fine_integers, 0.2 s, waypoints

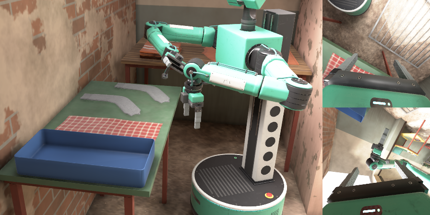R 492 217 247, 11 99 -7, -83 5 -55, 110. L 508 430 116, 0 0 -100, 0 100 0, 110. Base. Camera 990 1618 731, -26 -88 -41, -96 28 2
49178,21714,24734,-14360,8711,6637,11000,50812,43033,11603,7,-31401,34,11000,0,0,0

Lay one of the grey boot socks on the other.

44713,20616,22771,-17008,6024,6846,11000,50794,43027,11591,6,-31412,10,11000,-6,1,2
